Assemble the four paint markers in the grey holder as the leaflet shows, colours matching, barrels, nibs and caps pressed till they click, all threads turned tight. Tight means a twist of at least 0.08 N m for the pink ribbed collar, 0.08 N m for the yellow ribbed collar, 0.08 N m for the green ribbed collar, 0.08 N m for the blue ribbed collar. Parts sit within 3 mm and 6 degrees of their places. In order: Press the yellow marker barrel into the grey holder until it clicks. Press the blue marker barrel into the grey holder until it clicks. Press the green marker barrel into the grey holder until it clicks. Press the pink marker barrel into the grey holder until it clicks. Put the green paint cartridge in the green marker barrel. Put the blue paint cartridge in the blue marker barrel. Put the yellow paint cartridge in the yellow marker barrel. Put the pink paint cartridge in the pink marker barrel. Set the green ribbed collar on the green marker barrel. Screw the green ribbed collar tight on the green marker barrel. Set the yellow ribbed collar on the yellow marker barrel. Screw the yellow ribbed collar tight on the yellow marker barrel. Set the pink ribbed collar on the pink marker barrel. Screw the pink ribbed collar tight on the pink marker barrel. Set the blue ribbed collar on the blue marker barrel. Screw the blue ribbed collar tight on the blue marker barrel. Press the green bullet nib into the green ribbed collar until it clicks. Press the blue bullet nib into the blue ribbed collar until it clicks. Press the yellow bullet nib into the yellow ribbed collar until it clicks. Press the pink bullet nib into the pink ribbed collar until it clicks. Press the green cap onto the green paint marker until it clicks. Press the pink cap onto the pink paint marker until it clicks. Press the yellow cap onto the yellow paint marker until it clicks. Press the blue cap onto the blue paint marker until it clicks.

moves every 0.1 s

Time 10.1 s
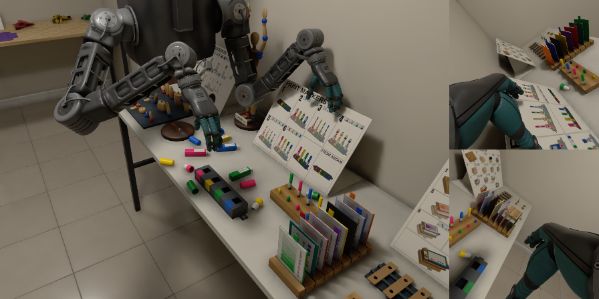C533 R489625458500600500553500416096t515488623i521606624m504606625r487607622e394619475 L585632529501600500446501584096t515512623i521394624m504394625r487393622e528650588

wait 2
Li501500500r500511501
Li502500500m501500500r500542494
Li502500500m502500500r502563467
Lr503551448
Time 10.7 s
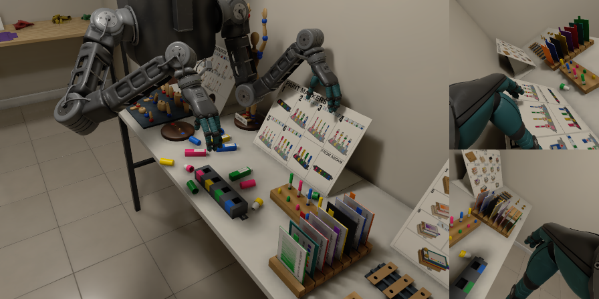C533 R489625458500600500554500416096t515488623i521606624m504606625r487607622e394619475 L585632529501600500446501584096t515512623i523395624m505394625r488438613e528650588

Lr503523456
hold
Lr500500492
Lr500499496
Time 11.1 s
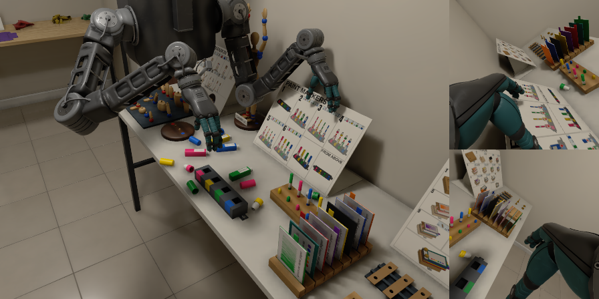C533 R489625458501600500554500416096t515488623i521606624m504606625r487607622e394619475 L585632529501600499446501584096t515512623i523394624m506394625r490460569e528650588

hold
Ri501500500r500489501
Ri502500500m501500500r500458494
Ri502500500m502500500r502437467
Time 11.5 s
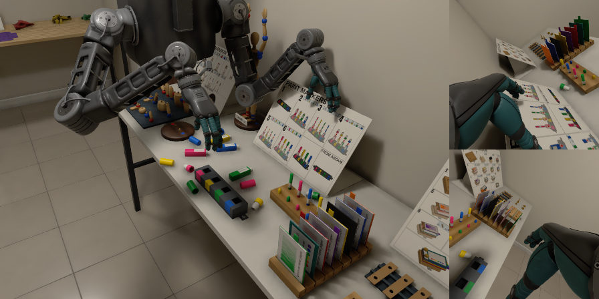C533 R489625458500600500554500416096t515488623i522605624m504606625r487590622e394619475 L585632529501600499446501584096t515512623i523394624m506394625r490460566e528650588

Rm502500500r503450448
hold
Rr501496479
Rr500499493
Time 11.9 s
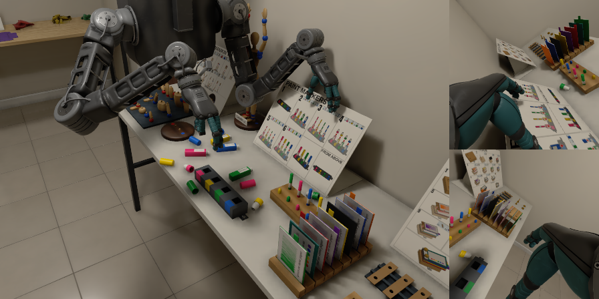C533 R489625458500600500554500416096t515488623i523606624m506606625r490540571e394619475 L585632529501600499446501584096t515512623i523394624m506394625r490460566e528650588

Rr500500495
R500499500 L500498500
R500495500r500501498e500495500 L500495500e500495500
R500489500e500489500 L500489500e499489501
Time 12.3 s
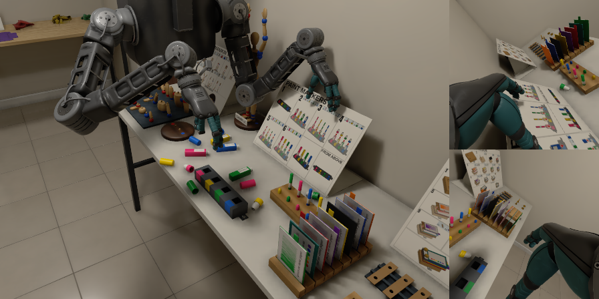C533 R489624458500600500554500416096t515488623i523606624m506606625r490540566e394618475 L585631529501600499446501584096t515512623i523394624m506394625r490460566e528650587

R500484500e500483500 L500484500e499483501
R500480500e500480500 L500480500e500480500
R500476500e501478499 L500476500e502478498
R500474500e502478499 L500475500e503478498
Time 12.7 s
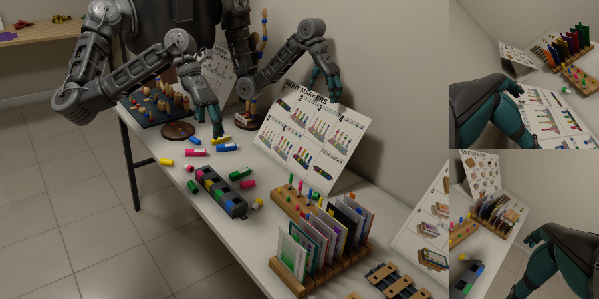C533 R489615458500600500554500416096t515488623i523606624m506606625r490540566e394609475 L585622529501600499446501584096t515512623i523394624m506394625r490460566e529641587

R500476500e502479499 L500476500e502479498
R500480500e500480500 L500480500e500480500
R500481500e500480500 L500481500e499480501
R500480500e500479500 L500480500e500480501
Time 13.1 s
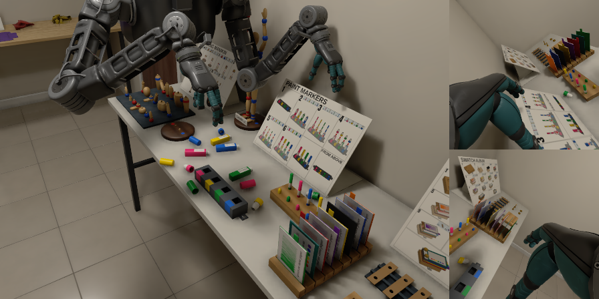C533 R489605458501600500554500416096t515488623i523606624m506606625r490540566e395600474 L585612529501600499446501584096t515512623i523394624m506394625r490460566e529632587

R500479500e500479500 L500479500e500479500
R500479500e500479500 L500479500e500479500
R500480500e500480500 L500480500e499480500
R500480500e500480500 L500480500e500480500
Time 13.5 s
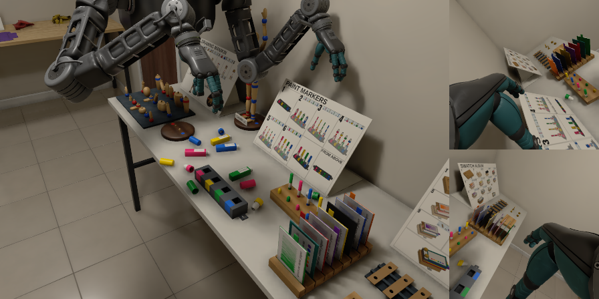C533 R489596458500600500554500416096t515488623i523606624m506606625r490540566e395591474 L585603529501600499446501584096t515512623i523394624m506394625r490459566e529623587

R500479500e500480500 L500480500e500480500
R500481500e500480500 L500481500e499480501
R500480500e500479500 L500480500e500480500
R500480500e500480500 L500480500e500480500
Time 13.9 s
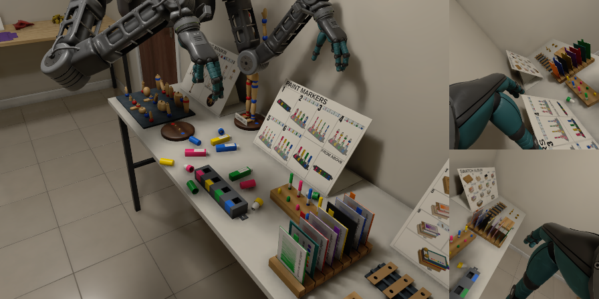C533 R489587458500600500554500416096t515488623i523606624m506606625r490540566e395582474 L585594529501600500446501584096t515512623i523394624m506394625r490459566e529614587

R500479500e500480500 L500479500e500480500
R500481500e500480500 L500480500e500480500
R500481500e500480500 L500481500e500480500
R500481500e500480500 L500481500e500480501
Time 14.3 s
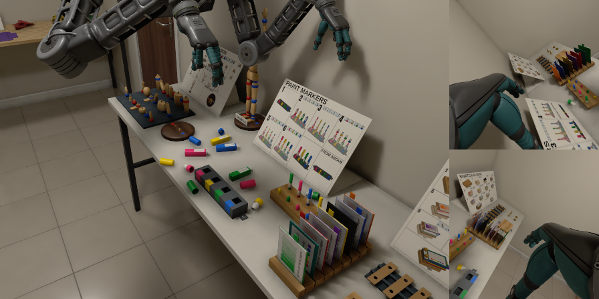C533 R489578458500600500554500416096t515488623i523606624m506606625r490540566e395573474 L585585528501600499446501584096t515512623i523394624m506394625r490459566e529605587

R500482500e499481501 L501483500e498481502
R500487500e497482502 L500487500e496482503
R500492500e498489501 L500492501e497489502
Le499496501
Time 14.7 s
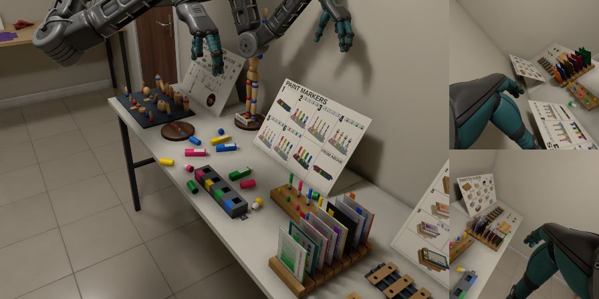C533 R489572458500600500554500416096t515488623i523606624m506606625r490540566e394566475 L585580529501600500446501584096t515512623i523394624m506394625r490459566e528598588

hold
hold
B500500499
B501500495
B503500488
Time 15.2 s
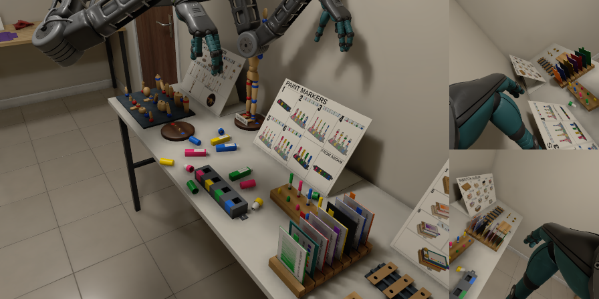C533 R488572458500600500553500415096t515488623i523606624m506606625r490540566e393566475 L585580528501600500447501585096t515512623i523394624m506394625r490459566e528598587

B505500480
B507500473
R500500500 B510500466
B512501459
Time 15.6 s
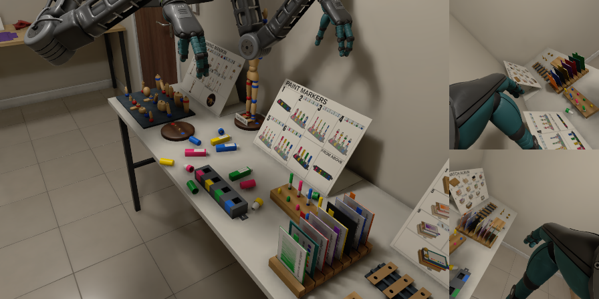C533 R480572452501600500546500411096t515488623i523606624m506606625r490540566e387566477 L582580515501600500454501589096t515512623i523394624m506394625r490459566e530598578

B513502452
B515502447
B517502441
B519504436
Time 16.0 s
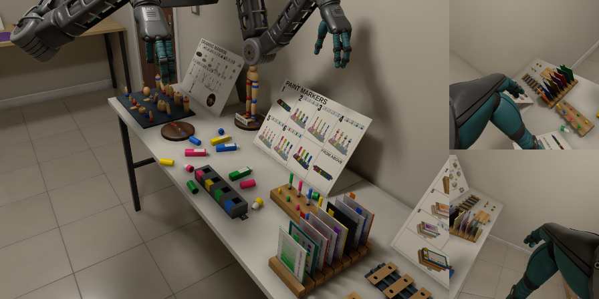C533 R462572444501600500531500405096t515488623i523606624m506606625r490540566e374566483 L573580489501600499469501595096t515512623i523394624m506394625r490459566e532598560

B520506431
B522506427
B523508424
L499500499 B523511421
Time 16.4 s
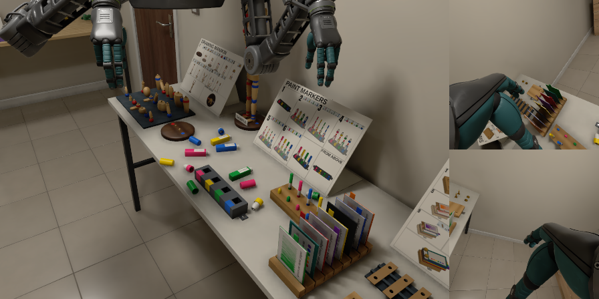C533 R438572437500600499510499400096t515488623i523606624m506606625r490540566e361566495 L556580457500600499490501600096t515512623i523394624m506394625r490459566e532598536

B523512419
B523513418
B523515418
B522517418
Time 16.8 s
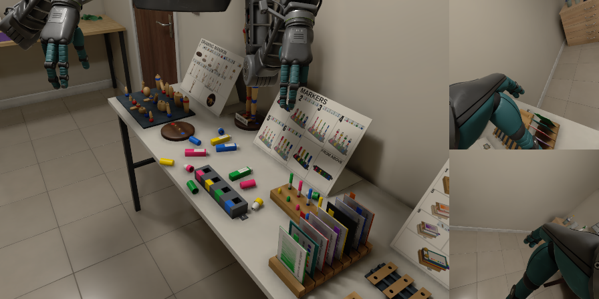C533 R413572437500600499485500401096t515488623i523606624m506606625r490540566e353566512 L532580427500600499515501599096t515512623i523394624m506394625r490459566e528598509

B520518418
B518519419
B517519422
B515519425
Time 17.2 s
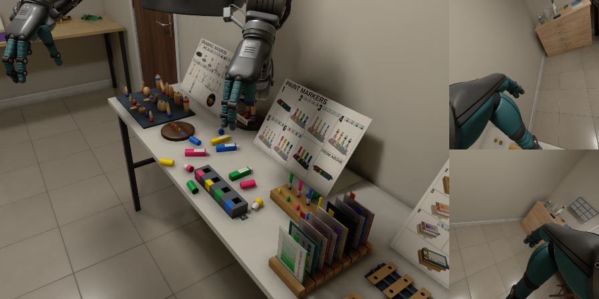C533 R392572444500600499461500408096t515488623i523606624m506606625r490540566e351566532 L504580405500600499539501592096t515512623i523394624m506394625r490459566e521598486

B512518428
B511517432
B509517437
B507516442
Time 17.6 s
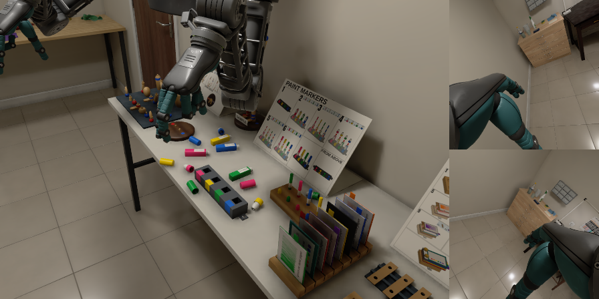C533 R376572456500600499443499418096t515488623i523606624m506606625r490540566e356566550 L478579394500600499557501582096t515512623i523394624m506394625r490459566e511598469

B506514448
B504512454
B503510461
B503508467
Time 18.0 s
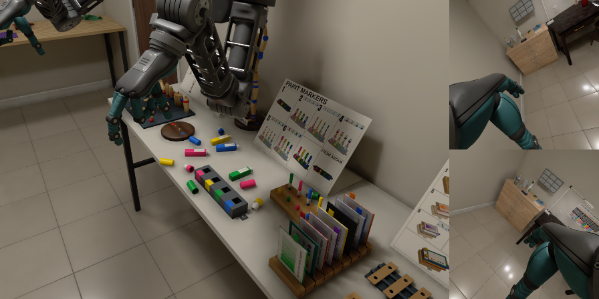C533 R369572466500600499431500427096t515488623i523606624m506606625r490540566e362566563 L461580390500600499569501573096t515512623i523394624m506394625r490459566e504598460

B502507474
B501505482
B500503490
hold
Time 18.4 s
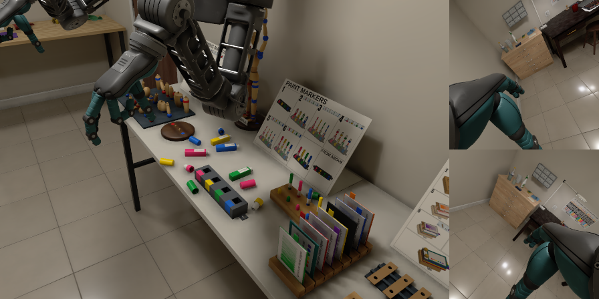C533 R366572471500600499427500431096t515488623i523606624m506606625r490540566e365566568 L454579390500600499573501569096t515512623i523394624m506394625r490459566e501598457

hold
hold
hold
hold
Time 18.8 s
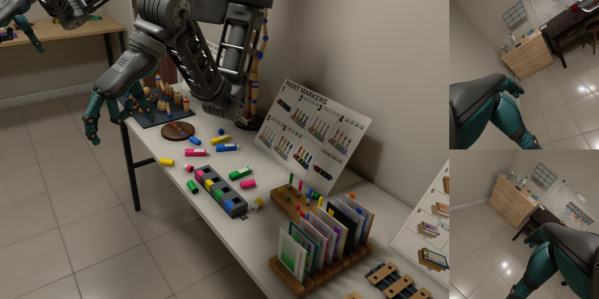C533 R366572471500600499427500432096t515488623i523606624m506606625r490540566e365566568 L454580390500600499573501569096t515512623i523394624m506394625r490459566e501598457

L500501500
L498503501499501499500
L497508502497502497500
L495513502495503494500
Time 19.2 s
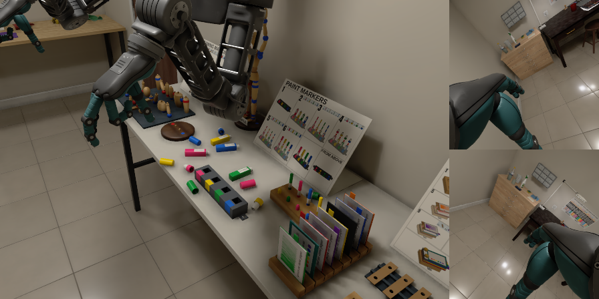C533 R366572471500600499427500432096t515488623i523606624m506606625r490540566e365566568 L453581390502600497574501567096t515512623i523394624m506394625r490459566e502598458

L493518504493504492500e517505506
L491523507492506491500e522505508
L489529512491508490500e525506511
L488534516490510489500e529506513
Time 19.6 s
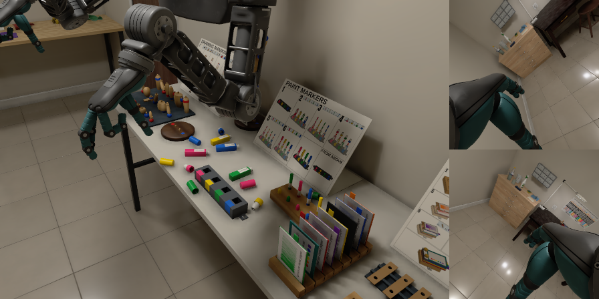C533 R366572471500600499427500432096t515488623i523606624m506606625r490540566e365566568 L449591393514598484579498561096t515512623i523394624m506394625r490459566e511601461

L487539522489513489500e533505515
L487544530488516488500e537503517
L488550540488519488500e540501519
L489553550489523489500e542498520
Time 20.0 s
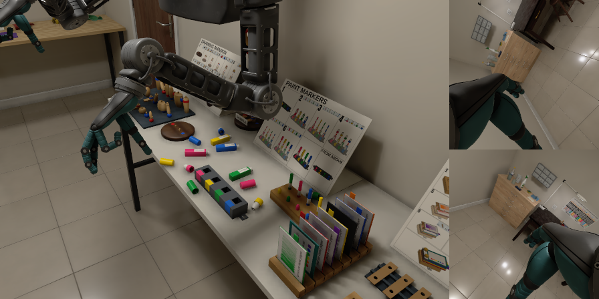C533 R366572471500600500427500432096t515488623i523606624m506606625r490540566e365566568 L444610405525589462591492541096t515512623i523394624m506394625r490459566e527602468

L492555562491526490500e544495521
L496556575493528492500e545491521
L503555587495530494500
L510550599498532495500
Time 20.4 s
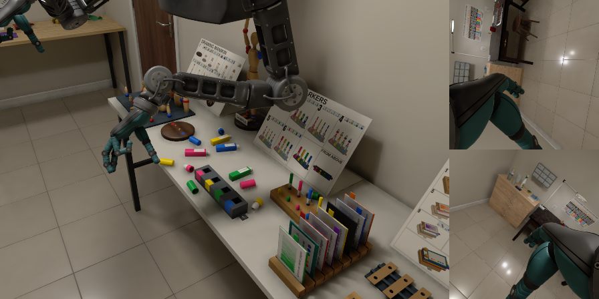C533 R366572471500600500427500432096t515488623i523606624m506606625r490540566e365566568 L442634437516580443598482503096t515512623i523394624m506394625r490459566e546598477

L518543609501532497500
L526534617504532499500
L535523622507532501500
L543511622509530503500
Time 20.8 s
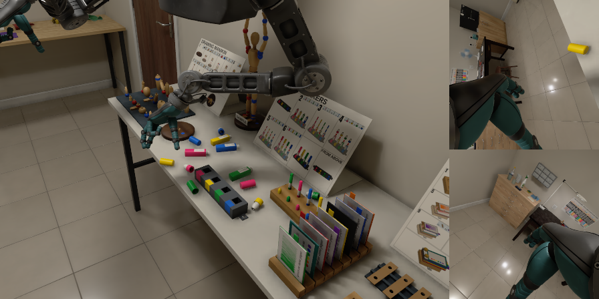C533 R366572471500600500427500432096t515488623i523606624m506606625r490540566e365566568 L453649487489582444587481455096t515512623i523394624m506394625r490459566e565589485

L551503617511525501500
L558499605512520498500
L560494591512515496500
L557488579511512495500
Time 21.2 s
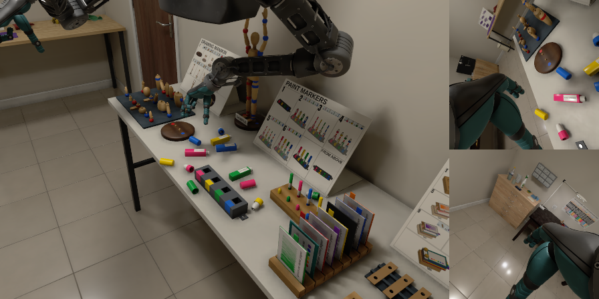C533 R366572471500600500427500432096t515488623i523606624m506606625r490540566e365566568 L477649535476590465569490428096t515512623i523394624m506394625r490459566e578576491

L551483570510511496500
L544481558509509497500
L536481546508507498500
L527483535506506498500
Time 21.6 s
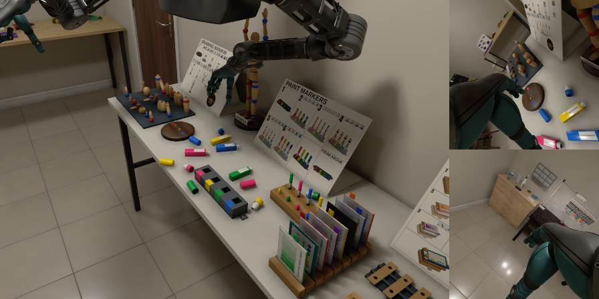C533 R366572471500600499427500432096t515488623i523606624m506606625r490540566e365566568 L497641562476595480557497418096t515512623i523394624m506394625r490459566e585566494

L518488523504504499500
L509493512
L503498503
hold
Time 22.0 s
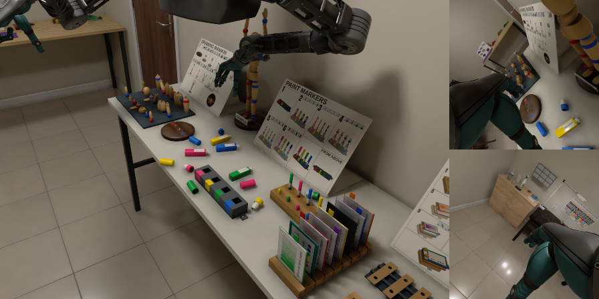C533 R366572471500600499427500432096t515488623i523606624m506606625r490540566e365566568 L502637568477596485554500416096t515512623i523394624m506394625r490459566e587563495

hold
L500506500t500498501i500503501m500502500e497507496
L500512500t500488501i500515501m500512500e493513492
L499520499t500489501e491516491
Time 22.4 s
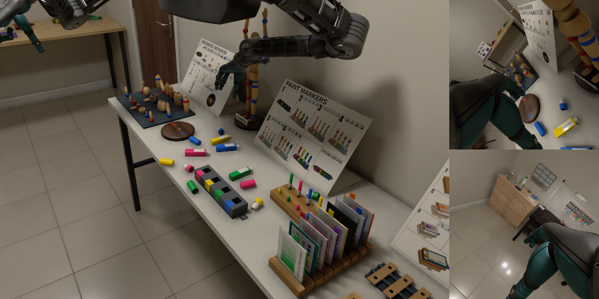C533 R366572471500600499427500432096t515488623i523606624m506606625r490540566e365566568 L502641568477596485555500416087t515505624i523405626m506401625r490459566e585566493

L500528499501501500500t500487500i501511500m500512500
L500536500t500488500i501510500m500512500
L500542500t500487500i500512500m500512500
L500549500t500493500m500512500
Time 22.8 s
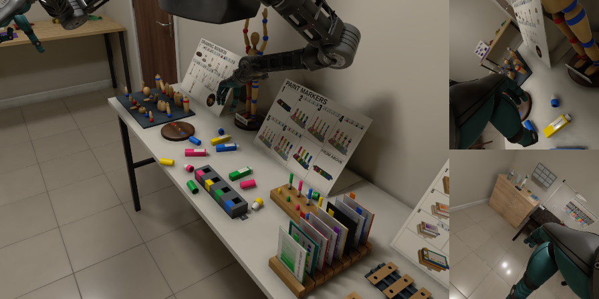C533 R366572471500600500427500432096t515488623i523606624m506606625r490540566e365566568 L502658568476596485554500416057t515490624i524419626m506416625r490459566e581573493

L499553500t500495500m500505500
L499550500t500496500m500504500
L500544500
L501536500t500496500i500503500m500504500r500500499
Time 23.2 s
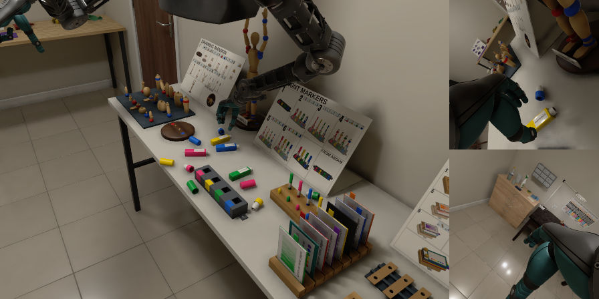C533 R366572471500600500427500432096t515488623i523606624m506606625r490540566e365566568 L502679568476596485554500416049t515486624i523421625m506421625r490459566e574579498

L501529500t500501500i500501500m501500500
L501521500t500499500
L500513500i500499500m500499500
L500506500t500499500r500500501
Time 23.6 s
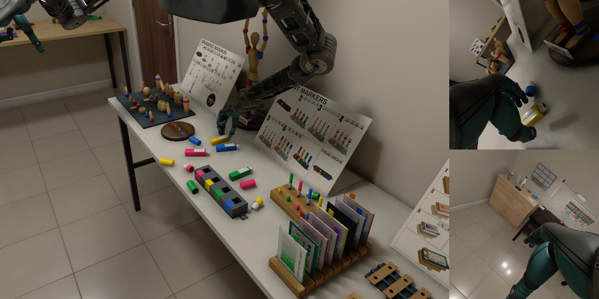C533 R366572471500600499427500432096t515488623i523606624m506606625r490540566e365566568 L502687568476596486554501416047t515485624i523422626m506422625r490459565e570581502

L500502500
hold
hold
L499504500t500495500i500505500m500505500
L498508501
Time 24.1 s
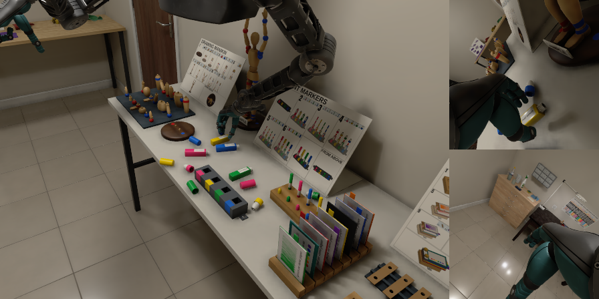C533 R366572471500600499427500432096t515488623i523606624m506606625r490540566e365566568 L502688568476596486554501416045t515484624i523423626m506423625r490459566e569581503

L496510501i500505500m500505500
L496511501t500496500i500505500m500505500
L497511501t500496500i500505500m500505500
L497509502t500496500i500505500m500505500
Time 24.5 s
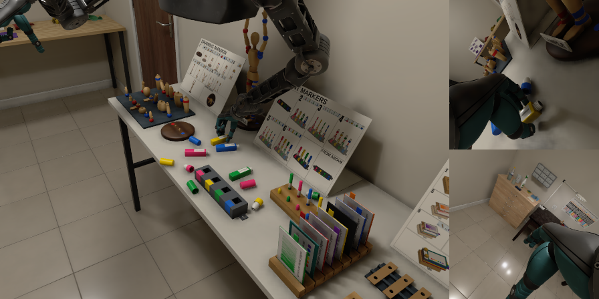C533 R366572471500600499427500432096t515488623i523606624m506606625r490540566e365566568 L500692569476596486554501416033t515478624i523430626m506430625r490459566e566583506

L499505501t500496500i500505500m500505500
L500501500501500501500t500496500i500505500m500505500
Lt499496500i500506500m500505500
L500500500500500500500t499496500i500506500m500505500
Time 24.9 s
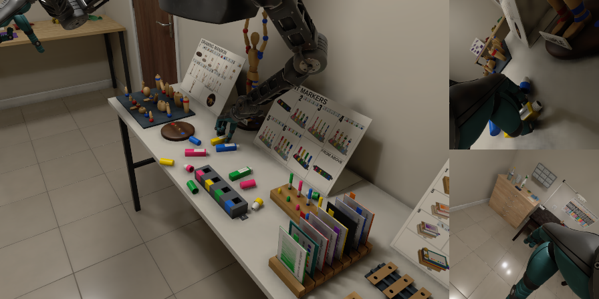C533 R366572471500600499427500432096t515488623i523606624m506606625r490540566e365566568 L500694569476596486554502416023t515474625i523436626m506436626r490459566e565583508

Lt499500500i500504500m500505500
Lt501494499i500503499m500502499r500500499
Lt502483495i499507497m500506497r500500497
L500500499t503473491i498511496m500510495
